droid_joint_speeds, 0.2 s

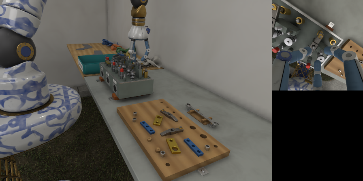R joints -41 28 -34 95 20 61 90, 519 143 166, 3 4 -100, 3 -100 -4, 33, tips 0 -24 147, 21 12 147, -21 12 147. Torso joints 514. Base. Camera 163 -577 354, 41 82 -41, 90 -43 4

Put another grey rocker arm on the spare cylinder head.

[0.45, -0.25, 0.21, 0.22, -0.15, -0.04, -1.47, 0.77, 0.000, 0.000, 0.000, 0.000, 0.000, 0.000, 0.000, 0.000, 0.000, 0.000, 0.000, 0.000, 0.00]
